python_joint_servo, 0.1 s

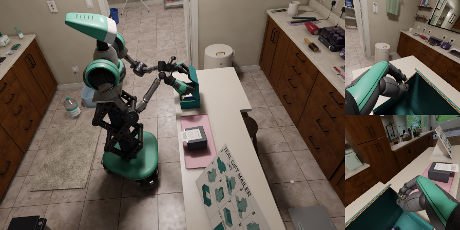R joints 21 15 -27 118 -25 -86 109, 560 -163 1035, 74 26 -63, 36 -93 4, 0, tips 17 40 124, 24 56 125, 7 52 125, -10 43 56, -22 42 51. L joints 34 4 -45 105 -32 -98 120, 558 34 1036, 73 -24 -63, -34 -94 -4, 0, tips 18 -38 124, 24 -54 127, 6 -50 124, -10 -43 56, -22 -41 51. Torso joints 315. Base. Camera 420 -1416 2007, -1 73 -68, 99 -7 -8
right.servo_j([0.374, 0.264, -0.466, 2.059, -0.434, -1.507, 1.894])
right.gripper.move(0.000)
right.move_thumb(0.017, 0.040, 0.124)
right.move_index(0.024, 0.056, 0.125)
right.move_middle(0.007, 0.052, 0.125)
right.move_ring(-0.010, 0.043, 0.056)
right.move_little(-0.022, 0.042, 0.051)
left.servo_j([0.592, 0.077, -0.793, 1.830, -0.558, -1.702, 2.098])
left.gripper.move(0.000)
left.move_thumb(0.018, -0.038, 0.124)
left.move_index(0.024, -0.054, 0.127)
left.move_middle(0.006, -0.050, 0.124)
left.move_ring(-0.010, -0.043, 0.056)
left.move_little(-0.022, -0.041, 0.051)
torso.move(0.315)
base.move(0.000, 0.000, 0.000)

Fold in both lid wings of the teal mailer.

right.servo_j([0.376, 0.262, -0.470, 2.056, -0.420, -1.501, 1.886])
right.move_thumb(0.016, 0.053, 0.120)
right.move_index(0.022, 0.048, 0.123)
right.move_middle(0.006, 0.044, 0.120)
right.move_little(-0.021, 0.042, 0.052)
left.servo_j([0.594, 0.076, -0.794, 1.827, -0.548, -1.694, 2.091])
left.move_thumb(0.016, -0.051, 0.119)
left.move_index(0.021, -0.042, 0.122)
left.move_middle(0.006, -0.049, 0.123)
left.move_little(-0.021, -0.041, 0.051)
